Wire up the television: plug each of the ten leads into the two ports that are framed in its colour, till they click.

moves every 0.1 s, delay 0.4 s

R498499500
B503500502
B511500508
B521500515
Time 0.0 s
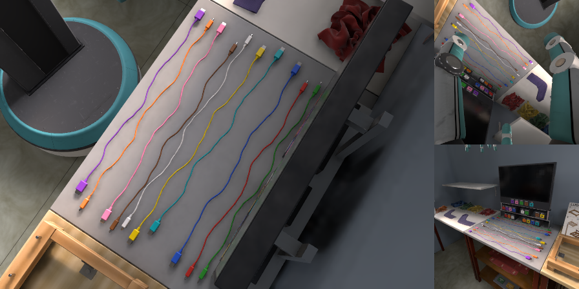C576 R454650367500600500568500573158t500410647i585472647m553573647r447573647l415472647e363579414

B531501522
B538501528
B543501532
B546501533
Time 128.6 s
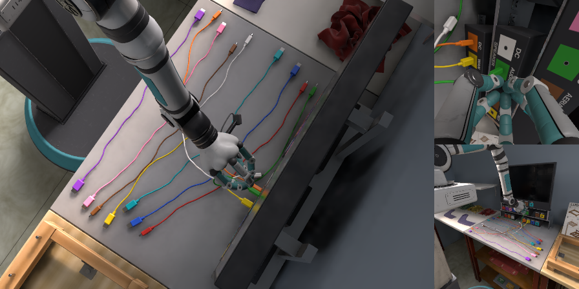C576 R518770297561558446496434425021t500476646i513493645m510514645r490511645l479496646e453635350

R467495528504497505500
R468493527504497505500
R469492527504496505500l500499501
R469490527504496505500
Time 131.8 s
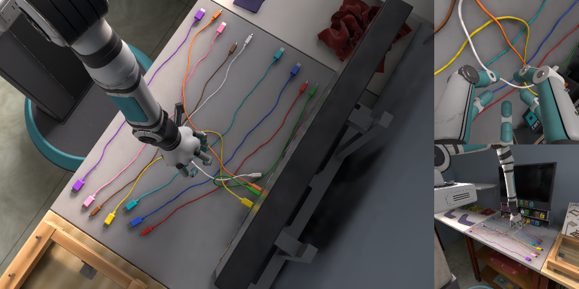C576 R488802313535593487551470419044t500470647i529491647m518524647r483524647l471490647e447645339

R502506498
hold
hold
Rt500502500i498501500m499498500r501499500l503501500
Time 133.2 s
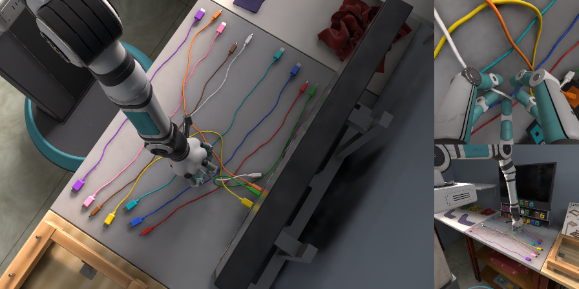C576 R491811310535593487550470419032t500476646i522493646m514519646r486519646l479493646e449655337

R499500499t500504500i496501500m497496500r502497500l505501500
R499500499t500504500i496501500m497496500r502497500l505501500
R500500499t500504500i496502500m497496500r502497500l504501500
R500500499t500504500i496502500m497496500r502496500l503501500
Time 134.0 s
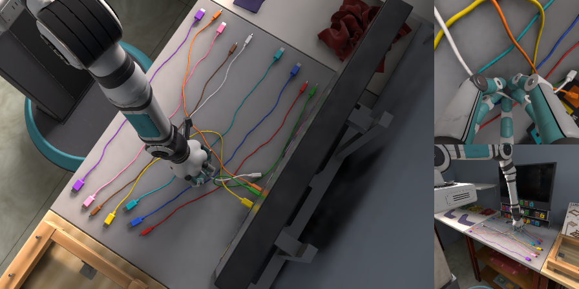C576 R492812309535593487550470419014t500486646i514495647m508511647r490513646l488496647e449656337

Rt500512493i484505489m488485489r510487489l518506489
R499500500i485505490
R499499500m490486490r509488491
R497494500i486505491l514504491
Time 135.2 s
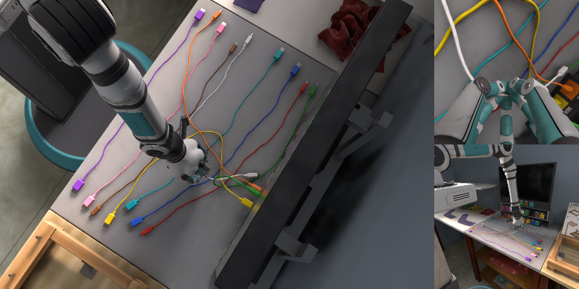C576 R489806309537592487550469419004t500490646i508497645m505508646r493509645l494498645e446649336

R486491501
R491495502500500499500
hold
hold
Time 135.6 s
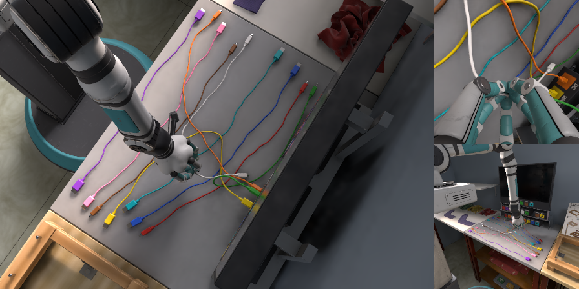C576 R482800309540590485549465420004t500490645i508497645m505507646r493509645l494498645e442644334

hold
R499499500
R498498500
R494493501
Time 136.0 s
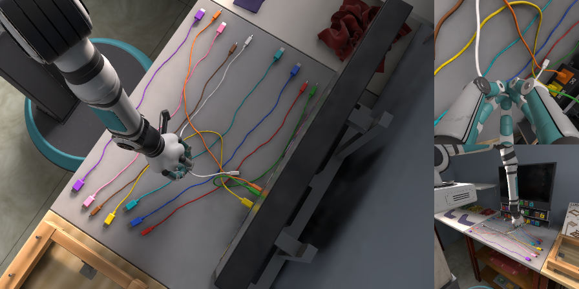C576 R479799310541590485548465420004t500490645i508497645m505507646r493509645l494498645e441642334

R488488502
R482485503
R477483504
R474484504
R473487505
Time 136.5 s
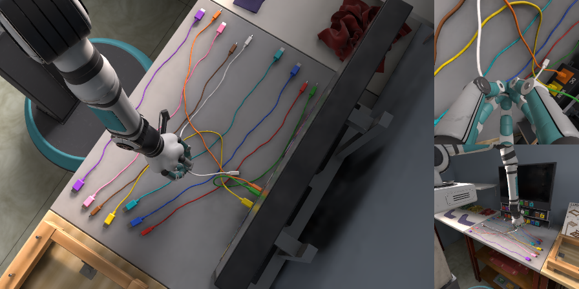C576 R478797310541590485548465420004t500490645i508497645m505507646r493509645l494498645e439640333

R472491505
R471495505
R471499505
R471503505
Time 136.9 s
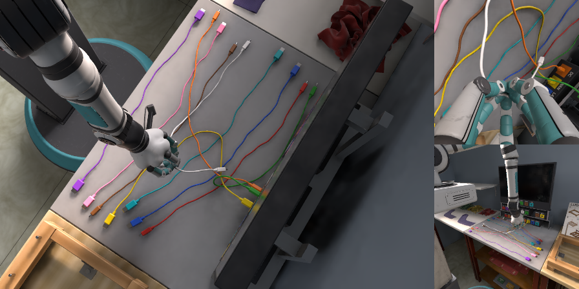C576 R468791311541590485548464420004t500490645i508497645m505507646r493509645l494498645e433633332

R471506505
R472507505
R473510505
R475514505
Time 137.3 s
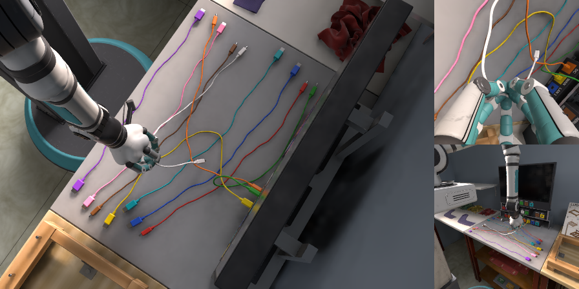C576 R456789313541590485548465420004t500490645i508497645m505507646r493509645l494498645e426632327

R478518505
R481521504
R483523503
R484523504
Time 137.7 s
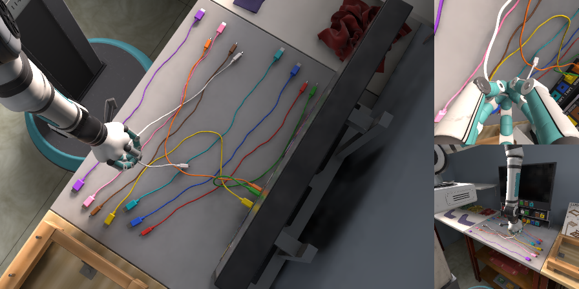C576 R444794315541590485548465420004t500490645i508497645m505507646r493509645l494498645e418636321

R487520503
R490516503
R494509502
hold
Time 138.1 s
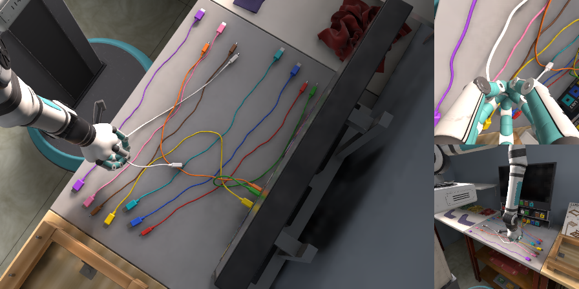C576 R436803317541590485548465420004t500490645i508497645m505507646r493509645l494498645e413647316

hold
hold
hold
hold
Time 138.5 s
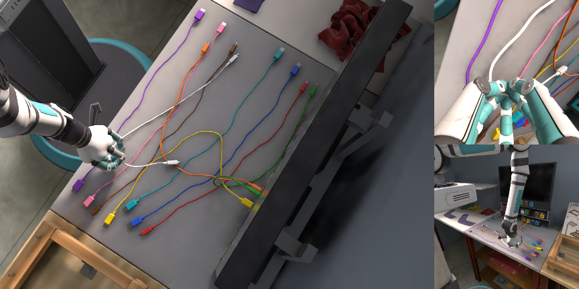C576 R433809317541590485548465420004t500490645i508497645m505507646r493509645l494498645e410652314

R500499501
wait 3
R501492501
R503484501
R504477500
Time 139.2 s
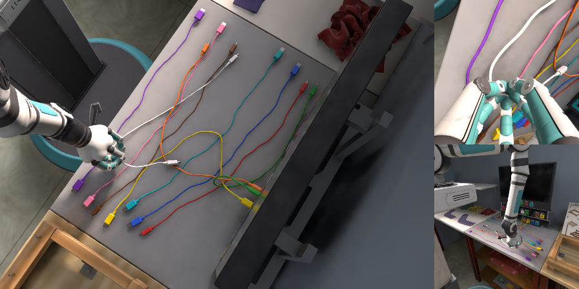C576 R433809318541590485548465420004t500490645i508497645m505507646r493509645l494498645e411652314

R505474500
R506472500
R507472500
R508472499
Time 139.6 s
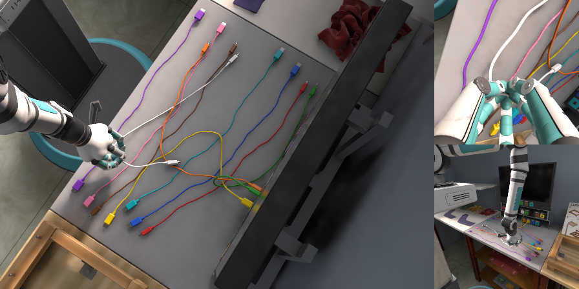C576 R434803317541590485548465420004t500490645i508497645m505507646r493509645l494498645e412646316

R509472498
R510473498
R510473498
R509474495
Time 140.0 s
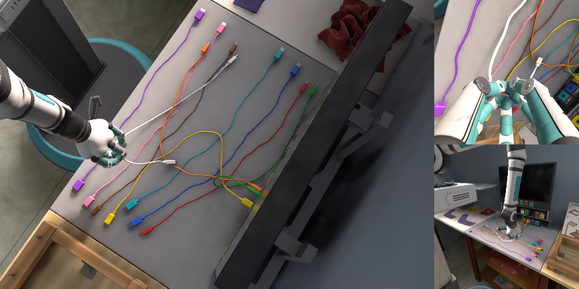C576 R437791317541590485548465420004t500490645i508497645m505507646r493509645l494498645e414633321

R508475491
R505480485
R502486480
R499492481
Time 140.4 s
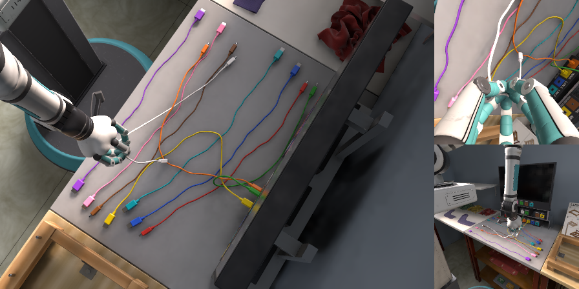C576 R442780315541590485548465420004t500490645i508497645m505507646r493509645l494498645e415622327

R498497486
R498499493
R498500498
hold
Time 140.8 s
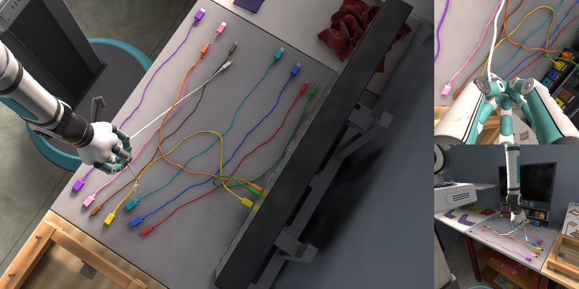C576 R444774308541590485548465420004t500490646i508497645m505507646r493509645l494498645e412616330

hold
hold
hold
hold
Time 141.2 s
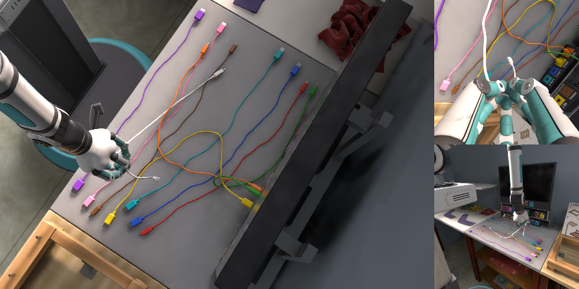C576 R443774306541590485548465420004t500490646i508497645m505507646r493509645l494498645e412617329

hold
hold
hold
hold
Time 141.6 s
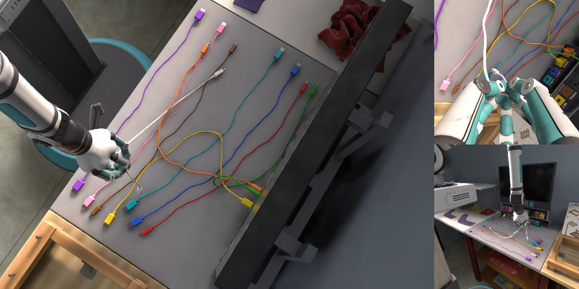C576 R443774306541590485548465420004t500490646i508497645m505507646r493509645l494498645e412617330

hold
hold
hold
hold
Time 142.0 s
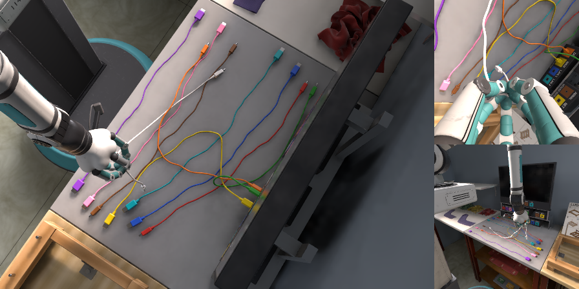C576 R443774306541590485548465420004t500490646i508497645m505507646r493509645l494498645e412617330

hold
hold
hold
hold
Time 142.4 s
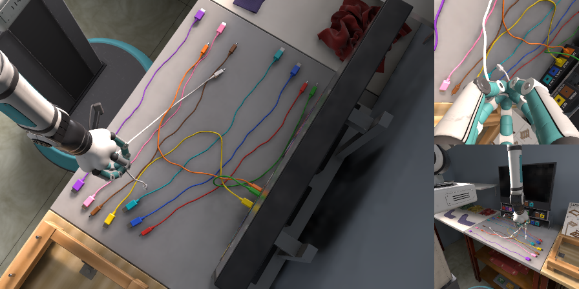C576 R443774306541590485548465420004t500490646i508497645m505507646r493509645l494498645e412617330

hold
hold
R505500503
R511501505
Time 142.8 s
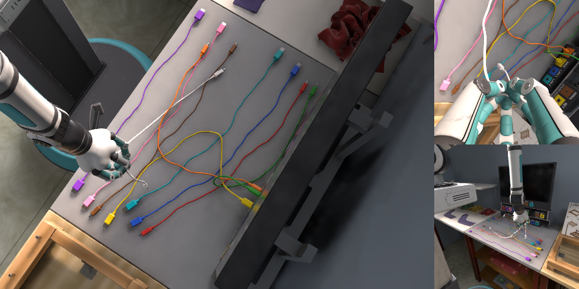C576 R443774306541590485548465420004t500490646i508497645m505507646r493509645l494498645e412617330

R514502505
R514502505
R514502505
R513502506
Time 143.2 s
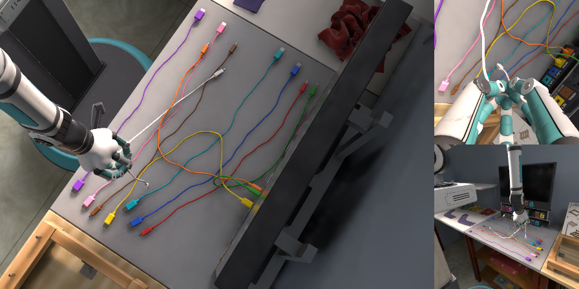C576 R446774307541590485548465420004t500490646i508497645m505507646r493509645l494498645e414617330

R513503506
R513504505
R512505505
R509506504
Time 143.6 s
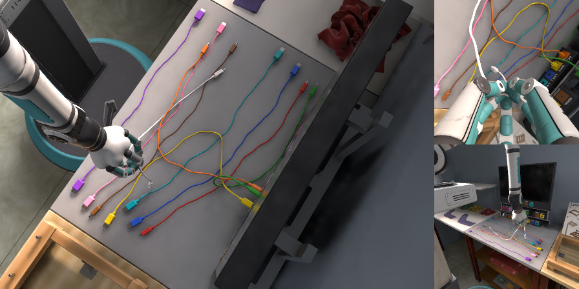C576 R452776309541590485548465420004t500490646i508497645m505507646r493509645l494498645e419618332

R500507502
R490508500
R484507498
R481506497
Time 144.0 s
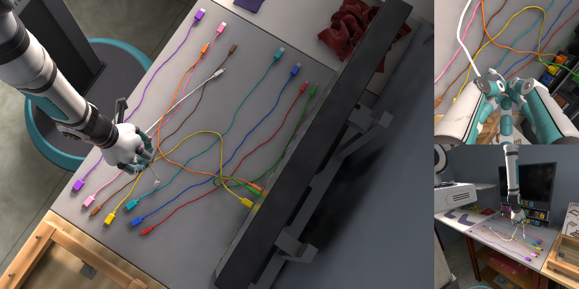C576 R457778311541590485548465420004t500490646i508497645m505507646r493509645l494498645e424621333

R478507498l515505490
R477509499
R478510500
R478512502
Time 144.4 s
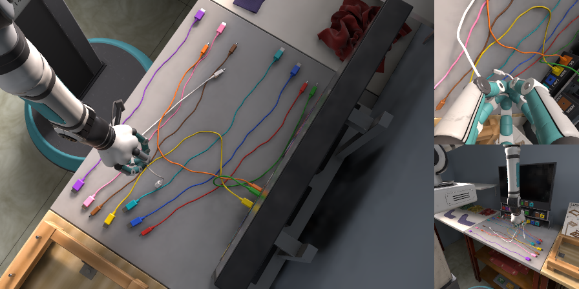C576 R452781310541590485548465420004t500490645i508497645m505507646r493509645l494498645e421624329

R478514504
R479516504
R481517504
R483519505
